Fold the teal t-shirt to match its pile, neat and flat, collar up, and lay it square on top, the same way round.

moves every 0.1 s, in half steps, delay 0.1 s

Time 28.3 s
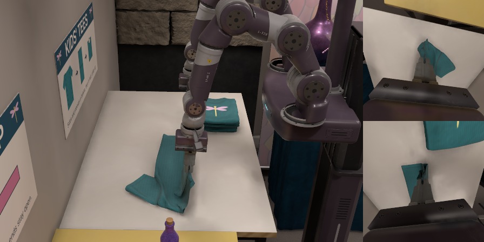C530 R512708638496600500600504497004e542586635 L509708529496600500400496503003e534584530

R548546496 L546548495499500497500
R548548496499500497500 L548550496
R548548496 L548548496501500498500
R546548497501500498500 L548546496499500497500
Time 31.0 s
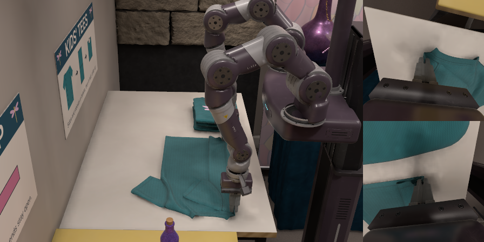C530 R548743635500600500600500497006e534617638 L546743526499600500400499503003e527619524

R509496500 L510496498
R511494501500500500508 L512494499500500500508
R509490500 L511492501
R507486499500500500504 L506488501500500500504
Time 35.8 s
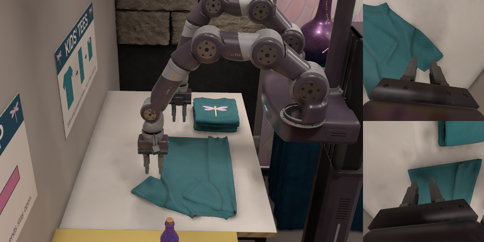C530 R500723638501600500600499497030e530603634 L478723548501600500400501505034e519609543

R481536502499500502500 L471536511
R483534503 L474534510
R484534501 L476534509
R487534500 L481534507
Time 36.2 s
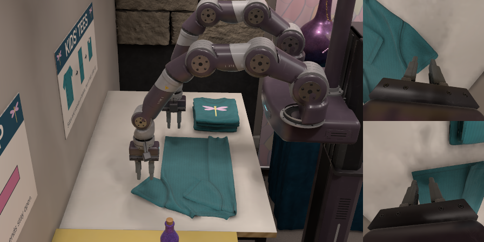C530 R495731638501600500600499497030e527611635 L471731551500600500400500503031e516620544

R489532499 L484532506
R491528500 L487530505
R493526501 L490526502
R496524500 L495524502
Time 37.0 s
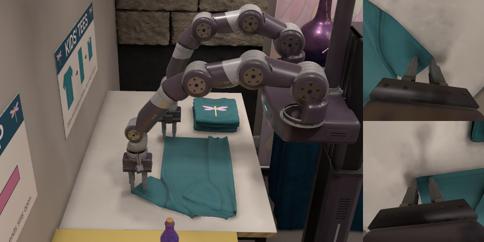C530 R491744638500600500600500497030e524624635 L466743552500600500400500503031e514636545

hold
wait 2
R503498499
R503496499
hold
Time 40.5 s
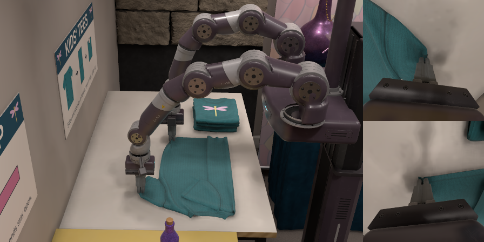C530 R494745637500600500600500497004e524624635 L468745552500600500400500503002e515636545

R505500498 L505500498
hold
L504500500
hold
hold
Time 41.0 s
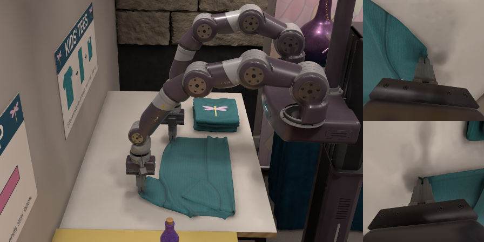C530 R494745637500600500600500497004e524624635 L469745552500600500400500503002e515635545

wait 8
R502496501 L503488499
R504490500499500502500 L503476499
R504486500500500504500 L504468500
R504486500 L509468500
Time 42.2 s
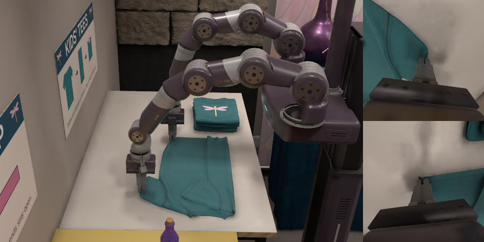C530 R494744637499600500600501497004e524622635 L469743552500600500400500503002e515631545

R503486499500500504500 L509466500
R504488500500500504500 L512466499
R506488501501500507500 L515464500
R509486500501500507500 L518462499
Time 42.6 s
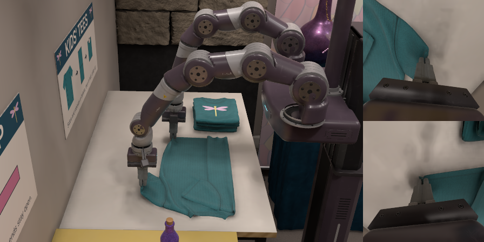C530 R495742637496600500600504497004e525619635 L471736552500600500400500503002e516623545

R507484499499500508500 L522462499
R509486500501500507500 L527462499
R511488505503500508500 L533464500
R511486501500500509500 L536464499
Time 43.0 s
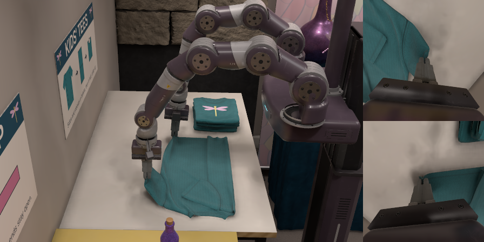C530 R496739637491600500600509497004e526616635 L475729552499600500400499503002e518616545

R511486494498500510500 L541466497
R513486495499500511500 L543468498
R516490499499498513500 L547472497
R515490500500500513500 L550474496
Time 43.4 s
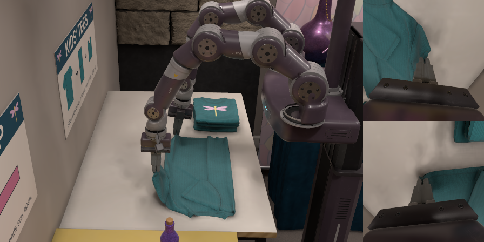C530 R498737637484599501599516497004e531614634 L482722552499600500400499503002e522606545

R520490500500500513500 L554478498
R521494498501500512500e518492495 L555482499
R521496498500500513500 L556488497
R523496497500500515500e464476508 L556492497
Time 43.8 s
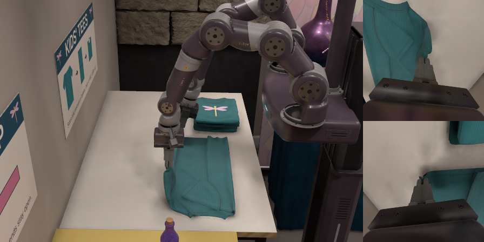C530 R501735637475597501597525498004e544615634 L493717551499600500400499503002e526598545

R523496497500500515500 L560496499
R525498498500500515500e432468513 L558500498e515486505
R522500499501500518500e397462519 L559506496
R520500500500500520500e331454529 L554508498e506494507
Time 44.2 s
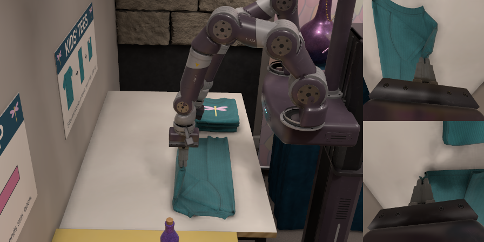C530 R504734637467594501594533497004e556618632 L506717551499600500400499503002e531594546

R515508472488496525500 L549518498
R523514464485496524500 L549520498
R521506483494498519500 L549520498
R519504498499500517500 L549522498
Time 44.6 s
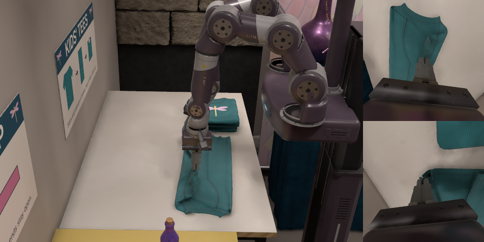C530 R507735637456590502590544498004e536614636 L516720551500600500400500503002e532594547

R514506498500500515500 L541526497
R509508500500500513500 L534528498
R506510501500500513500 L527530499
R507508499500500513500 L525532498
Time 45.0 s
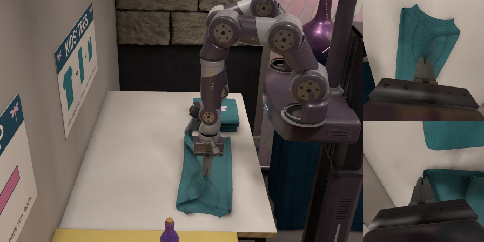C530 R509737637446584502584554498004e536619637 L525726550500600500400500503002e532599549

R507508499500500513500 L523532497
R507508499500500513500 L521530498
R504506500500500513500 L515528500
R504506500500500513500 L512528499
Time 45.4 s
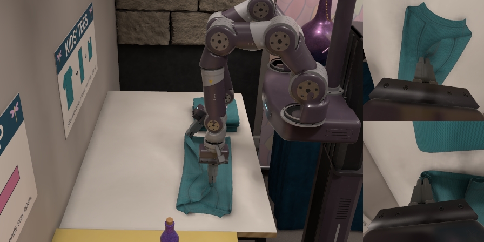C530 R510739637438579502579562498004e537625638 L529733550500600500400500503002e530605550

R503506499501500512500 L510528498
R503506499500500509500e391562523 L505526498
R503506499500500509500 L504522500
R507506499500500509500 L500520500
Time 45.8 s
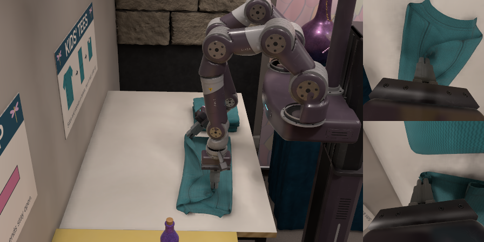C530 R510740637432574502574568498004e533630639 L531739550500600500400500503002e529611551

R510504498500500509500 Le478512510
L504502500
hold
Le490502507
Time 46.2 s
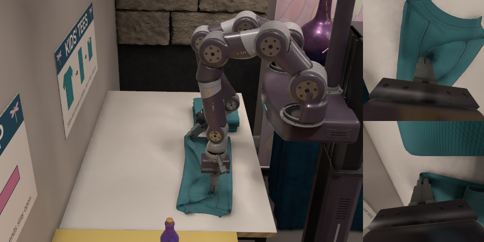C530 R511741637429571502571571498004e524638641 L531742550500600500400500503002e527614552

hold
hold
hold
hold
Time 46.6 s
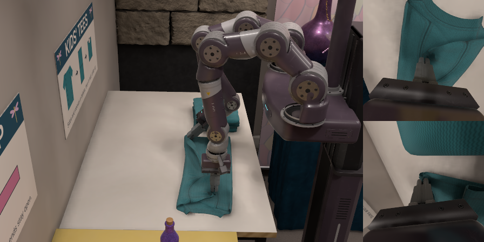C530 R511742637429571502571571498004e524638641 L531742550500600500400500503002e526614552

R504496500
R507494499
R510492498
R512490499 L503500499
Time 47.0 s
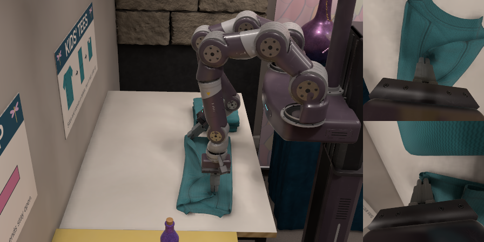C530 R512741637429571502571571498004e524637641 L531742550500600500400500503002e526614552

R512492499
R513494500
R516496499 L504498500
R516498499
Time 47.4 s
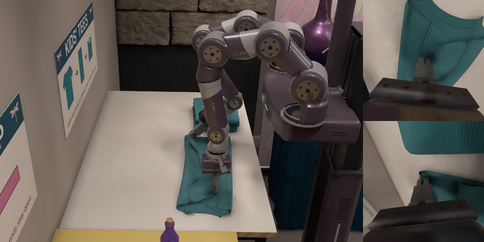C530 R514740637429571502571571498004e525637642 L531742550500600500400500503002e526615552

R516500499
R514502498 L503500497
R514502498
R513504500 L504498500
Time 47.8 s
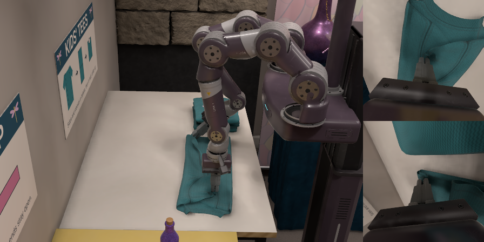C530 R517740637429571502571571498004e525639642 L532742550500600500400500503002e526614552

R512504499 L504498500
R510504498
hold
hold
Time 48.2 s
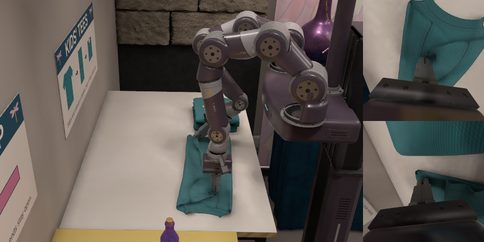C530 R519741636429571502571571498004e526641642 L532742550500600500400500503002e526614552

R503498499
hold
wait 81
R502498501500500500510 L503500499498500499510
R503496499500500496508 L504500500
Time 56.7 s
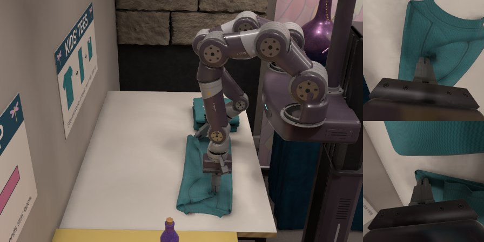C530 R520741636429571502571571498004e526641642 L532742550500600500400500503002e526614552

R505494498500500491516 L507498499500500500513
R510494498500500487500 L512498499
R513494500500500480506 L514496498500500500506
R516494499499500478500 L517496497
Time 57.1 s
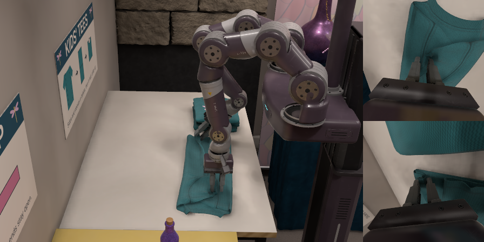C530 R521741636435576502576565498026e525638642 L534742550500600500400500503026e527615553

R519492498498500475504 L519496498500500500503
R523492497498500475500 L521494498
R525488498500500476504 L523490497502500501504
R523482497500500476500 L521480497
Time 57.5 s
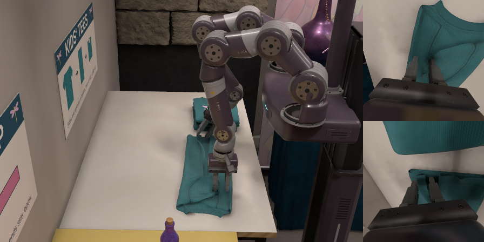C530 R525739636450586501586550498034e524628641 L538741550500600500400500503034e528614553

R521476497499500473500 L517472497
R516476499499500478500 L509472500
R509478500499500482500 L502478501
R504476500499500482500 L496476500
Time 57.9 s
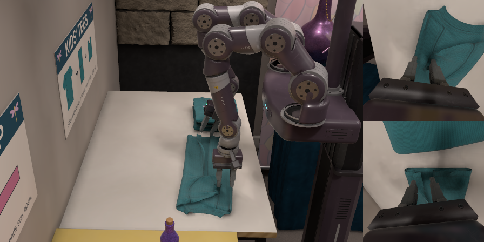C530 R528735636465594501594535497034e525617639 L540736550500600500400500503033e529610553

R503470499500500480503 L488470501500500500503
R503464499500500480500 L484462501
R503458499499500478500 L480456500
R500452500499500478500 L469450501
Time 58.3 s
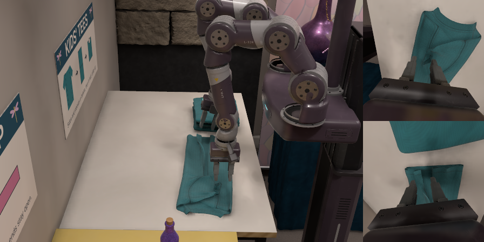C530 R529728636478598501598522497037e527605637 L537729550500600500400500503036e531603552

R498448499498500479500 L462448502
R497446501499500482500 L451446506
R497446501499500482500 L447446506
R497448501500500485500 L447448505
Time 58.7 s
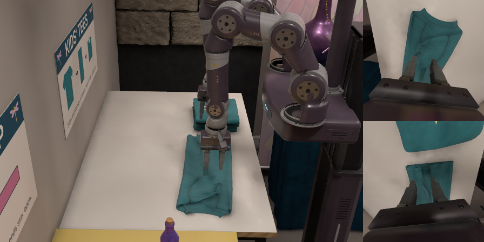C530 R528717636493600500600507497037e532591636 L528718551500600500400500503036e534592549

R496456500501500489500 L454456503
R498474499501498494500 L473474501
hold
L500498500
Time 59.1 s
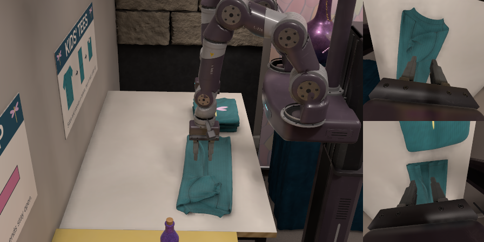C530 R527710636500600500600500498037e537583635 L520710551500600500400500503036e537585547

hold
hold
hold
L503500499
hold
L503500499
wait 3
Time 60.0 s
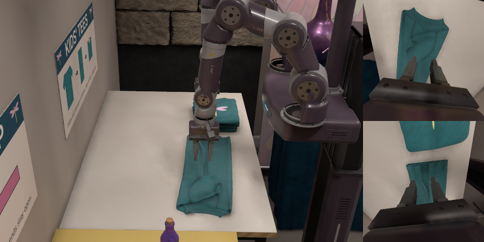C530 R527710636500600500600500498037e537583635 L520711551500600500400500503036e537585547

R492512499500502500495 L504512500500500500495
R480526500499502497488 L507524499498500499489
R473534501499502497500 L508534497499500497500
R471538500499502497493 L510538498499500497492
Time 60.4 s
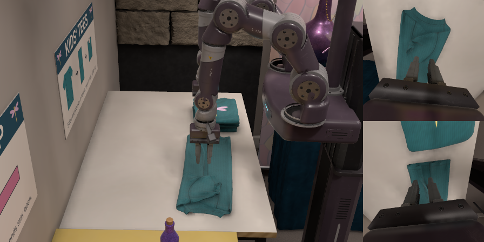C530 R524714636501600500600499497025e535586635 L521714551501600500400501503025e535587548

R471542500501504498500 L512542497501502498500
R471544500501504498492 L512542497501502498492
R472546498 L512544497
R476546500500504500490 L512544499501502498491
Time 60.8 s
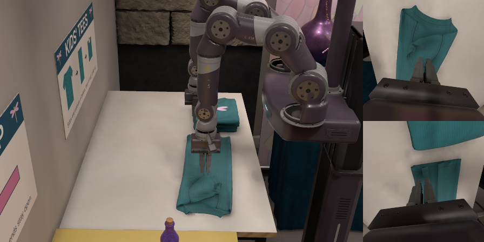C530 R517725636503600500600497495010e528598635 L523725551503600499400503504009e530598549

R482544501499504497500 L510544498502502496500
R487542500499504497500 L510542498
R491538500 L507538499501500498500
R496536498 L507534499
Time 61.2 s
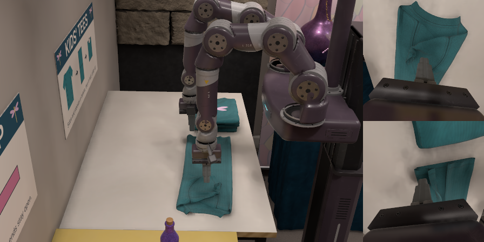C530 R514733636505600499600494492000e525606635 L525733550505600499400505505000e529605549

R498532499 L504534500
R498530499 L504530500
R500526500 L504526500
R500522500 L503522499
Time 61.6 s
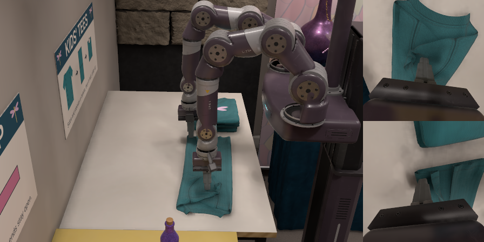C530 R513741636505600499600495492000e522613635 L525741550506600499400506505000e529613549

R502518501 L503518499
R503514499 L503514499
R503508499
hold
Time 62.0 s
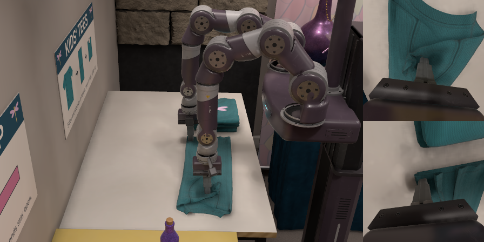C530 R513745636505600499600495492000e522617635 L526744550505600499400505505000e530617549

hold
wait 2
R507498499 L507502499
R512498499500500500512 L513502500500500500512
R514500498 L516500499
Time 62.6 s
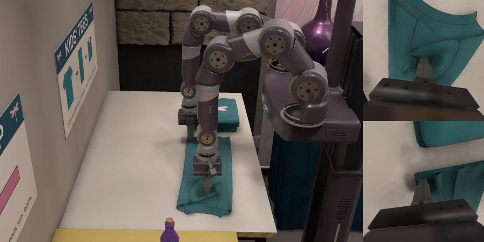C530 R514745636505600499600495492003e522618635 L526744550505600499400505505006e531617549

R512500499500500500516 L512500499500500500513
R510498498 L510502498
R509498500500500500507 L510502498500500500507
R509498500 L512502499
